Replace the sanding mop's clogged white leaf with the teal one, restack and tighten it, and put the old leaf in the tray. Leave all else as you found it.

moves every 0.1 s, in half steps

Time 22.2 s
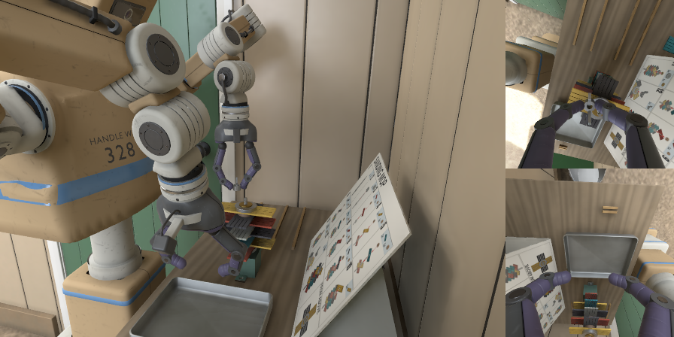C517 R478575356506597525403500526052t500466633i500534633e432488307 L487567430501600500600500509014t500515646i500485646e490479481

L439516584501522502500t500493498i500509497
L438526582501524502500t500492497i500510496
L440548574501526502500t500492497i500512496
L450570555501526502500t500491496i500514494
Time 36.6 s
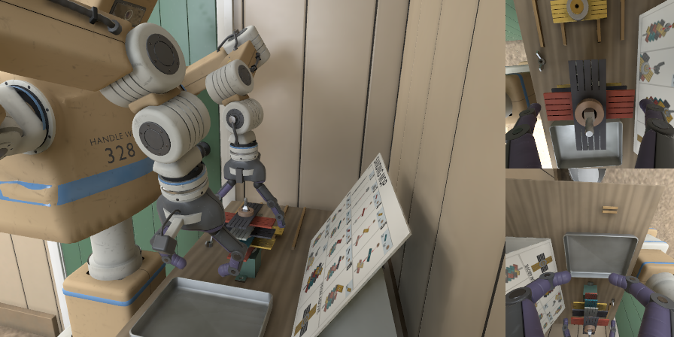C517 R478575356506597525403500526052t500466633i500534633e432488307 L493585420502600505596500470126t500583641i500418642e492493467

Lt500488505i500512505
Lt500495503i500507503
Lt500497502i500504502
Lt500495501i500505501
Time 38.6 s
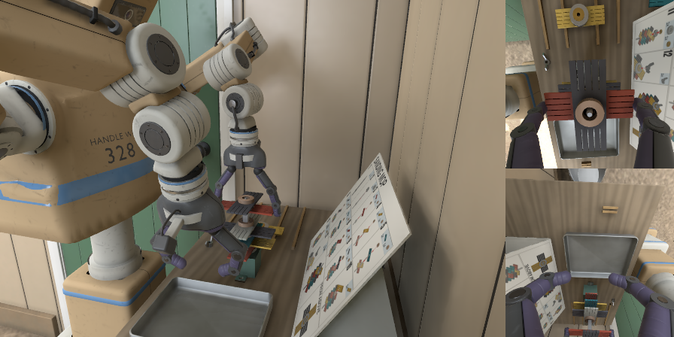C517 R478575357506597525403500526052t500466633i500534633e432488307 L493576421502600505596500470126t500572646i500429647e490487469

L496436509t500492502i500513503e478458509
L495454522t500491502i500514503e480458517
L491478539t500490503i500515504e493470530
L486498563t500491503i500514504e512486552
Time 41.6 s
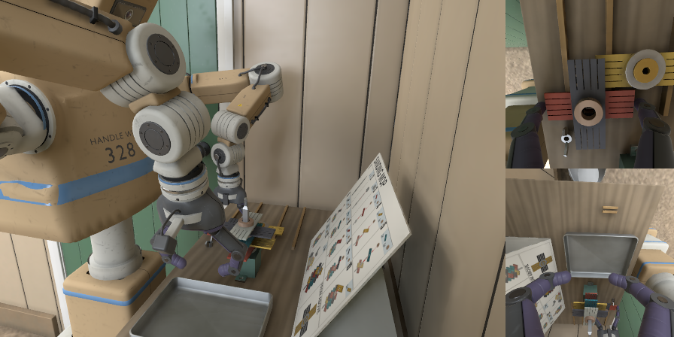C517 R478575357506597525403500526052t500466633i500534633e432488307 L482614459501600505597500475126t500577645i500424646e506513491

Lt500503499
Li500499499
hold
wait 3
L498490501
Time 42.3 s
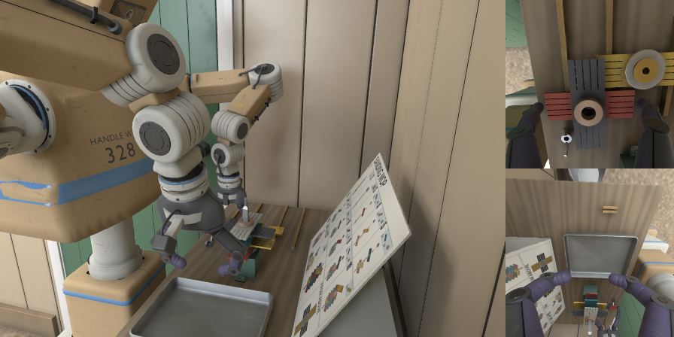C517 R478575357506597525403500526052t500466633i500534633e432488307 L482614459501600505597500475126t500580643i500421644e506513491

L498472501
L498450501
L498428501
L501414502
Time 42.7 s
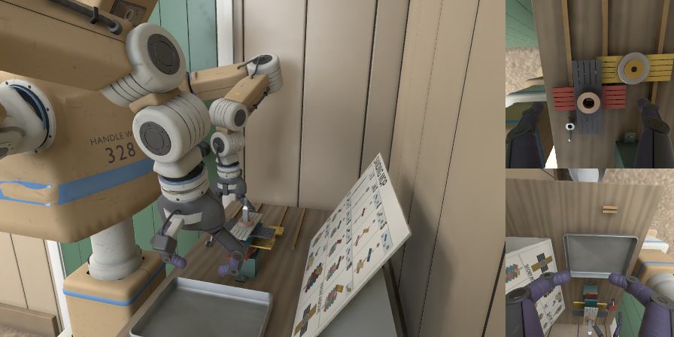C517 R479575357506597525403500526052t500466633i500534633e432488307 L482605459501600505597500475126t500580643i500421644e504505493

L506414501
L507424500
L506442498
L504464500e486470509
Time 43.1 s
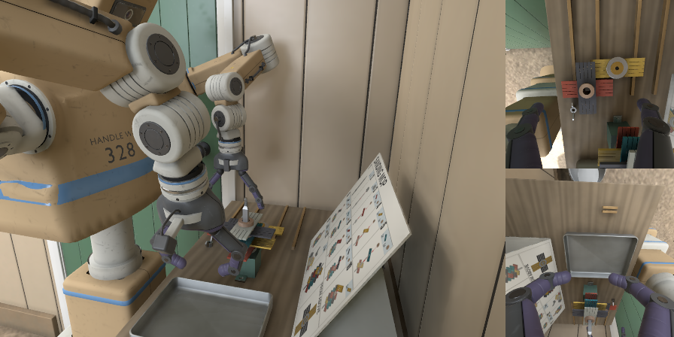C517 R478575357506597525403500526052t500466633i500534633e432488307 L483590459502600505597500475126t500580643i500421644e501493498

hold
L498494501
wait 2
Lt500499500
Lt500498501i500501501
Lt500497502i500503502
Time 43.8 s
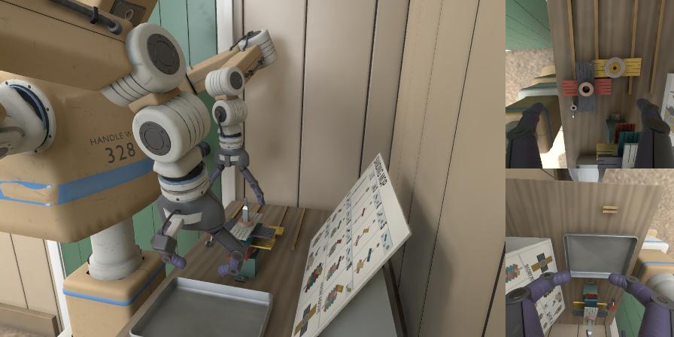C517 R478575357506597525403500526052t500466633i500534633e432488307 L484588459501600505597500475126t500579644i500421644e500491498

Lt500496502i500504502
Li500504502
Lt500498501
hold
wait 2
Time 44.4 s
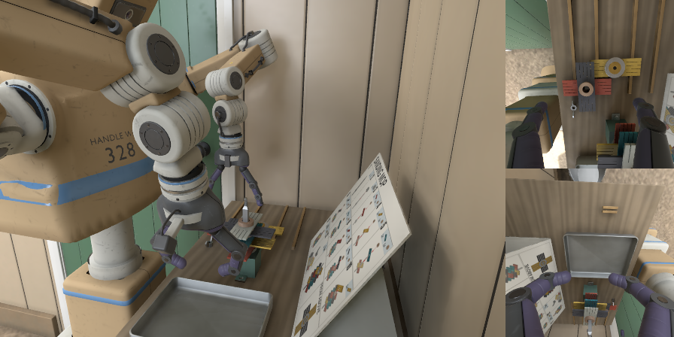C517 R479575357506597525403500526052t500466633i500534633e432488307 L484588459501600505597500475126t500575646i500426646e500491498

L505488492500504500500t500488500i500512500
L512478481500508500500
L518464465497516499500t500490499i500511499
L523456454497522499500t500493499i500511499
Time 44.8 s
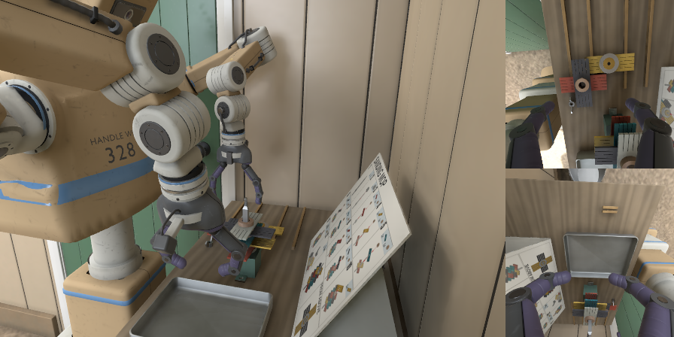C517 R479575357506597525403500526052t500466633i500534633e432488307 L486584455501600504595500469108t500563646i500438647e499489497

L527452445498530501500t500494500i500512500
L527456438497534502500t500494500i500513500
L522466429496536500500t500494500i500513497
L516478424496536500500t500493500i500512492
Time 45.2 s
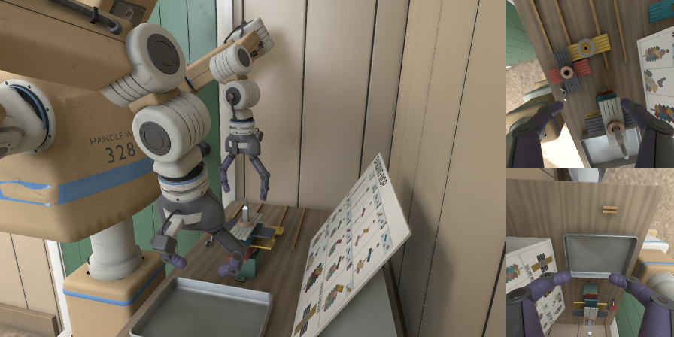C517 R479575357506597525403500526052t500466633i500534633e432488307 L492576442501600502585500448084t500555646i500454646e496485490

L508492424496532500500t500492500i500514485
L505500426497528502500t500492499i500508490
L501506442498532501500t500491495i500504493
L499508458497540499500t500491492i500502497
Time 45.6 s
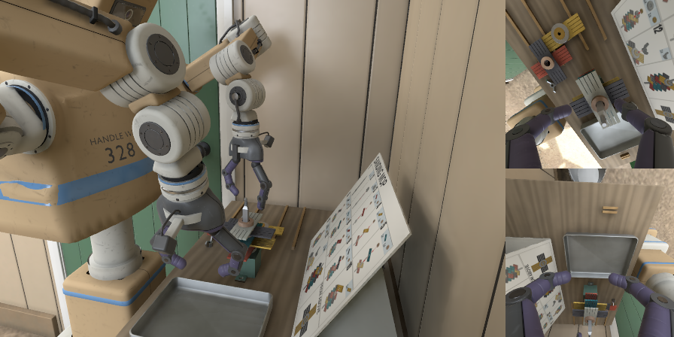C517 R478575356506597525403500526052t500466633i500534633e432488307 L493576427500600501572501430060t500544644i500467633e493486477

L499510472497552499500t500491489i500501498e489500471
L499512484497560499500t500496493e489496479
L499514487499562498500t500497495
L498512489499552498500t500498496
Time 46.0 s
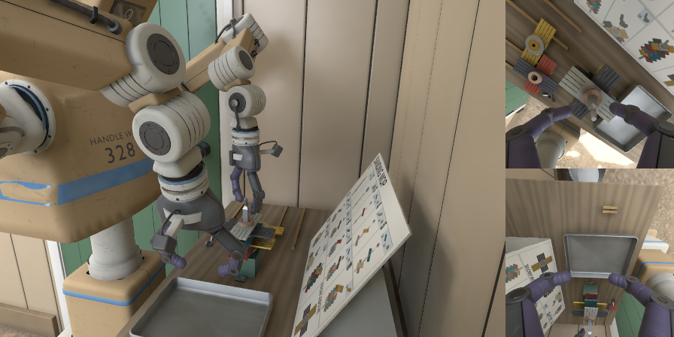C517 R478575357506597525403500526052t500466633i500534633e432488307 L493579422500600500539500408051t500536634i500468631e491485472

L498508494499532498500t500497497
Lt500498502i500504499
L498498504498502501500t500500501i500501500
Lt500499498i500499500
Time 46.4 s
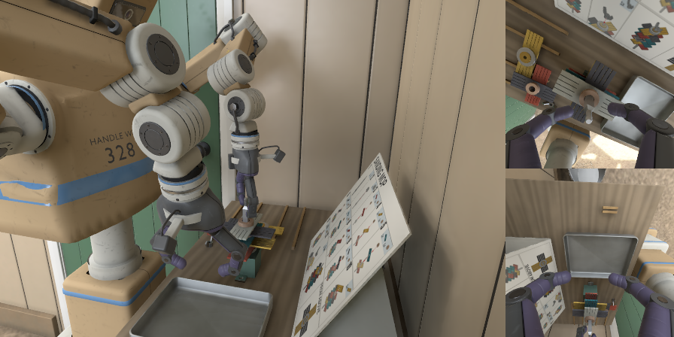C517 R478575356506597525403500526052t500466633i500534633e432488307 L493580421500600500525500403046t500533633i500470630e491486471

hold
hold
L498514504
L498530504
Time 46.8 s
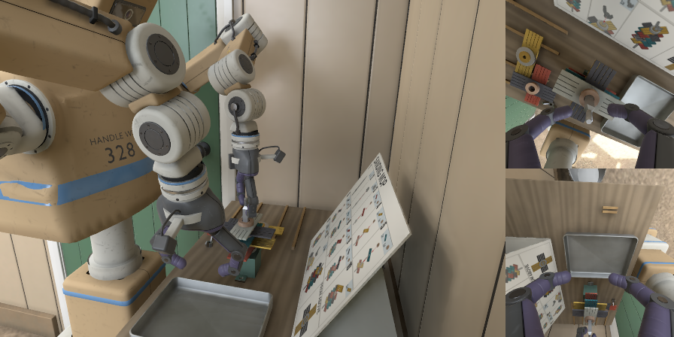C517 R478575356506597525403500526052t500466633i500534633e432488307 L493581421500600500525500403047t500532630i500468630e491486471

L496534505
L498528504
L497522502
L498516501
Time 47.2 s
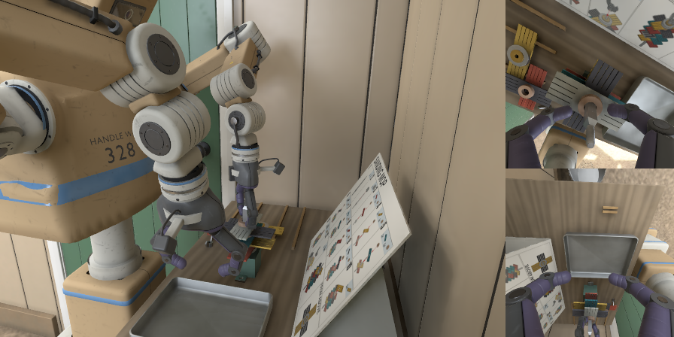C517 R479575356506597525403500526052t500466633i500534633e432488307 L493587421500600500525500403047t500532630i500468630e493490470

L498510504
hold
hold
Lt500495501i500505501
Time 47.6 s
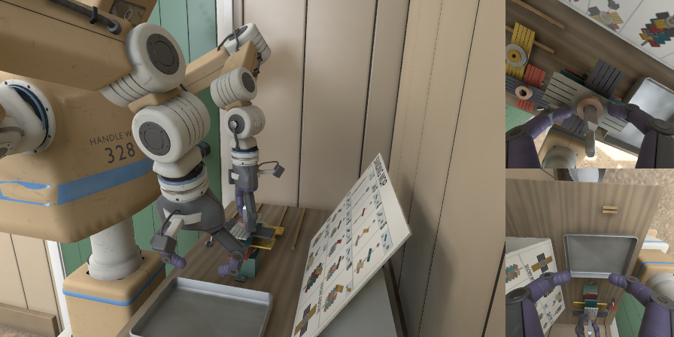C517 R478575356506597525403500526052t500466633i500534633e432488307 L493589421500600500525500403047t500532630i500469630e493491470

Lt500489501i500511501
Lt500489500i500511501
L498500501t500499500i500501500
Lt500500499i500501499
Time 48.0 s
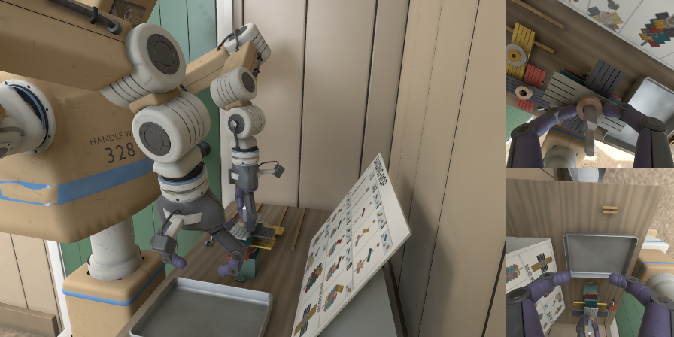C517 R478575356506597525403500526052t500466633i500534633e432488307 L493589421500600500525500403032t500524630i500476631e493491470

L499498503t500498498i500504497
Lt500497498i500506497
L498498504t500495499i500507498
Lt500495499
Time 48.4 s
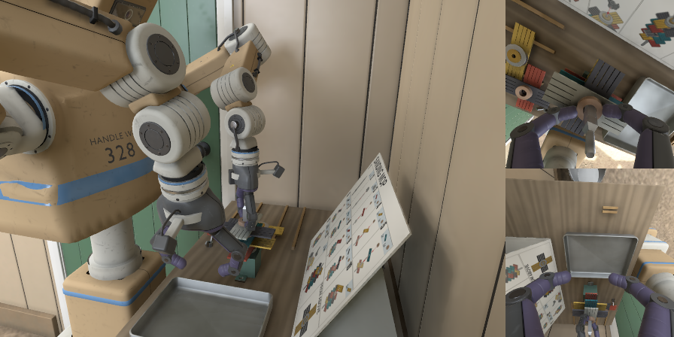C517 R478575356506597525403500526052t500466633i500534633e432488307 L493589421500600500525500403031t500524629i500476629e493491470

hold
Lt500495498i500507498
hold
hold
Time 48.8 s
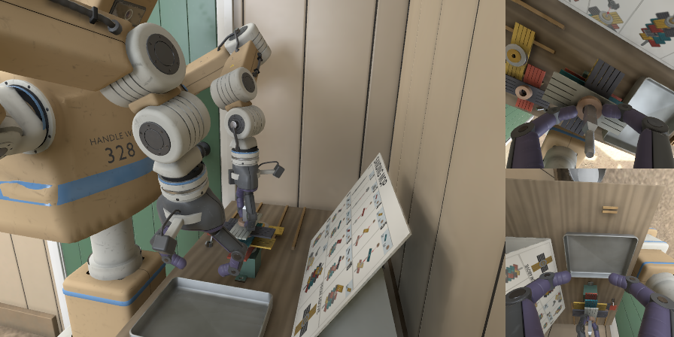C517 R478575356506597525403500526052t500466633i500534633e432488307 L493589421500600500525500403031t500524629i500476630e493491470

L499476503
L499452503
L499432503
L498426504
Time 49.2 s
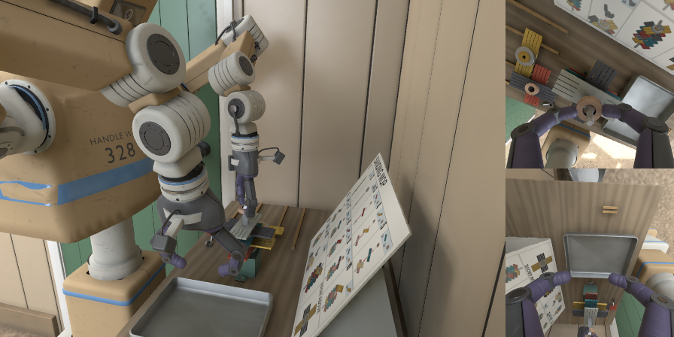C517 R478575357506597525403500526052t500466633i500534633e432488307 L493579421500600500525500403031t500524629i500476630e491486472

L500428504
L504438507
L520460516500504500500
L538484530502510499500
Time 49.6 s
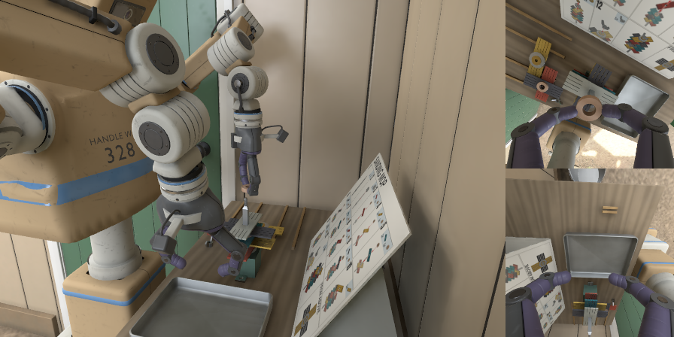C517 R478575356506597525403500526052t500466633i500534633e432488307 L496569423500600500524500403030t500523629i500476630e488480475

L561502547502520499500
L576510556500528500500
L578522559500530500500
L572536554500526500500
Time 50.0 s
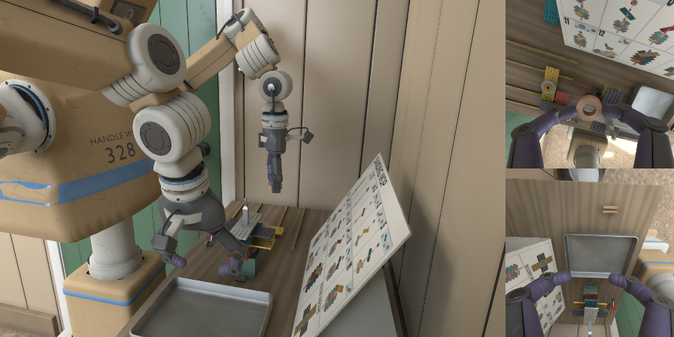C517 R479575357506597525403500526052t500466633i500534633e432488307 L511572434500600500505500400030t500523629i500476630e492481482

L552560541500516500500
L531580523
L513598509
L501604502
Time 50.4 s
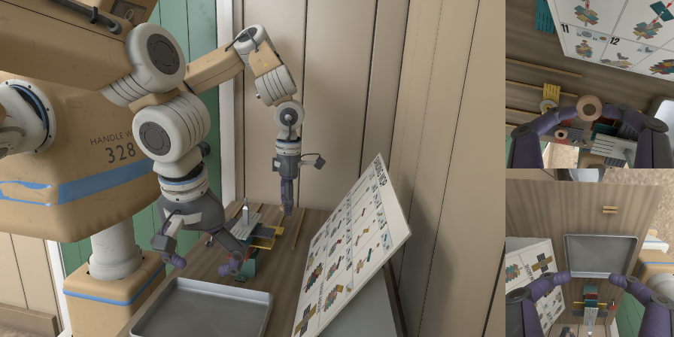C517 R479575356506597525403500526052t500466633i500534633e432488307 L518590437499600500500500400030t500523629i500476630e498491483

L496594498
L496582498e519566485
L496572498
L497568499e514562491
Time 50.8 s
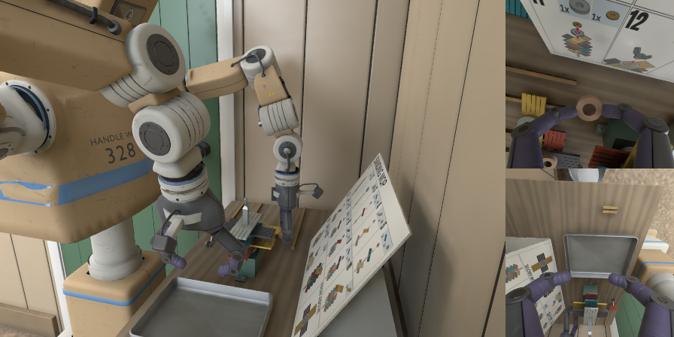C517 R478575356506597525403500526052t500466633i500534633e432488307 L517607436499600500501500400030t500523629i500476630e502504480

L497560499e511558495
L497550502e507550496
L497538502
L498524501
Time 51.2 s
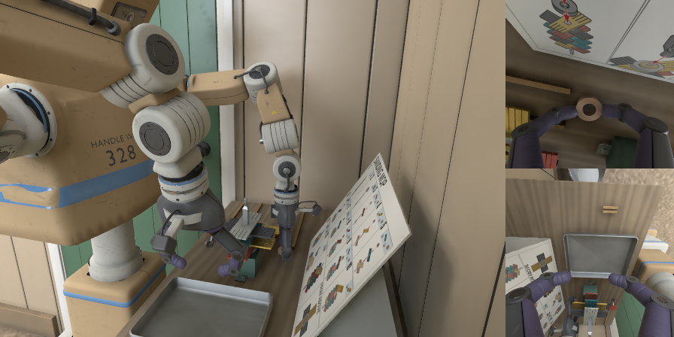C517 R478575357506597525403500526052t500466633i500534633e432489307 L517617436499600500501500400030t500523629i500476630e503514478

L498512501
L497504502499500498500
L497498502
hold
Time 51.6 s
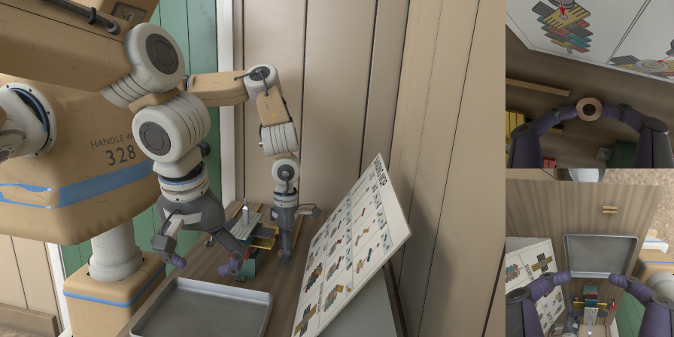C517 R478575357506597525403500526052t500466633i500534633e432489307 L517619436500600500501500400030t500523629i500476630e503515478

Lt500496499i500506498
Lt500499500i500502500
Lt500501500i500499500
Lt500503500i500497500
L499498503t500505500i500495500
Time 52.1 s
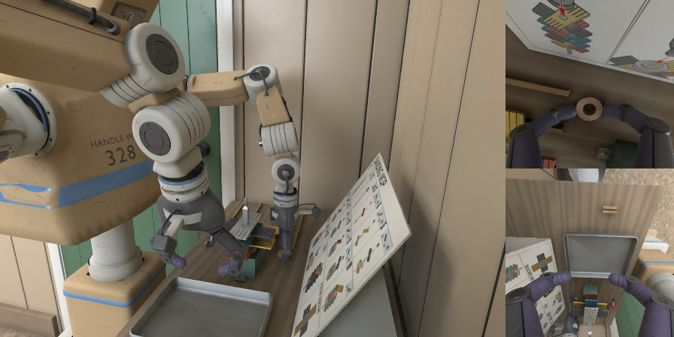C517 R478575356506597525403500526052t500466633i500534633e432489307 L517619436500600500501500400035t500526630i500474630e503515478

Lt500510503i500490504
Lt500508503i500490504
Li500490504
Lt500504502i500491504
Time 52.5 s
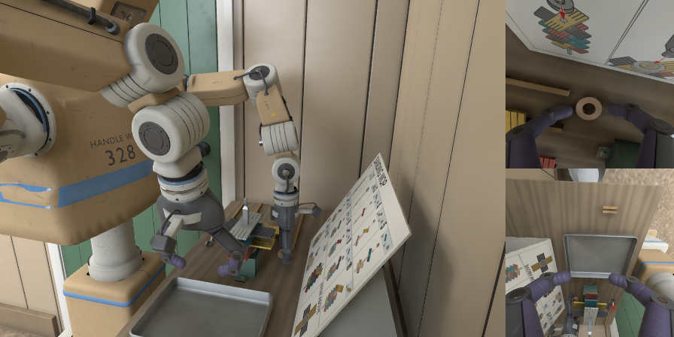C517 R478575356506597525403500526052t500466633i500534633e432489307 L517618436500600500501500400048t500533632i500468632e503514478

Li500492504
R500498507 L498500504i500492504
R503498524502500499500 L498484504t500503501i500492503
R507500545 L497464507t500502500i500492503
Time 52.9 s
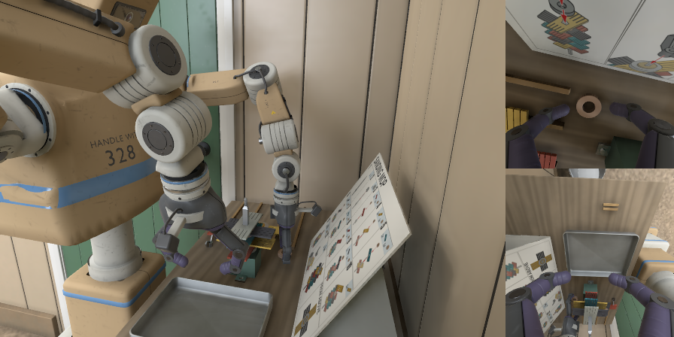C517 R479576359507596526403500526052t500466633i500534633e433489308 L517616436500600500501500400058t500536633i500462635e503514478

R512502571503502498500 L497442514500500500500t500499500i500498500
R515504590505502497500 L494432525i500504498
R518506602506504498500 L494428542i500505498
R520506606508504497500e561502558 L492430558i500504499
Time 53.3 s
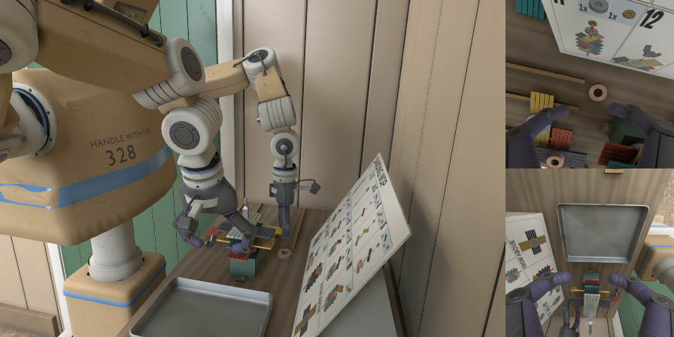C517 R483577377508596528404500528052t500466633i500534633e443489316 L517603442501600500501500400054t500535633i500464634e503504485

R519506609508504497500e560502564 L490432566
R519506604508504497500e555506564 L489438561
R518506600 L491452549
R516506592505502497500 L493466533
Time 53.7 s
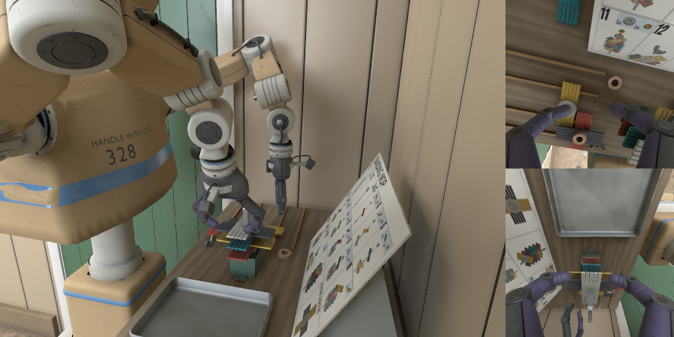C517 R487579398509594532405499530052t500466633i500534633e455489330 L515592453501600500501500400053t500535633i500465634e501495498

R516504585 L496482517
R515504576
R517504572
R515504569
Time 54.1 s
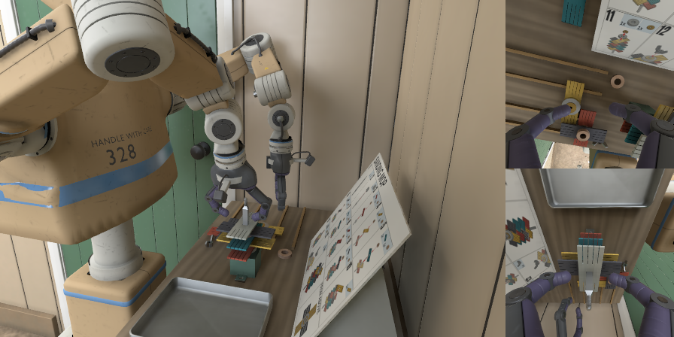C517 R491580414510594532405500530052t500466633i500534633e462492344 L515591454500600500501500400053t500535633i500465634e500493500

R512502556
R507502541
R503500519
R499498506
